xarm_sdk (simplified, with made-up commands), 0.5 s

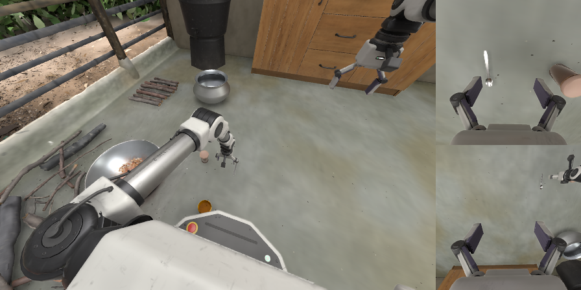R 679 -248 659, 0 0 -100, 0 100 0, 96. L 606 132 109, 3 0 -100, -5 100 0, 96. Camera 125 23 936, 57 20 -80, 32 -95 0
right.set_servo_cartesian([679.3, -248.4, 659.2, -179.9, -0.1, 180.0])
right.set_gripper_position(850)
left.set_servo_cartesian([606.5, 132.2, 109.2, -179.9, 1.9, -177.2])
left.set_gripper_position(850)

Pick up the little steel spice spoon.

right.set_servo_cartesian([679.4, -248.3, 659.2, -179.9, -0.1, 180.0])
left.set_servo_cartesian([614.3, 67.7, 111.8, -179.9, 2.4, -177.2])
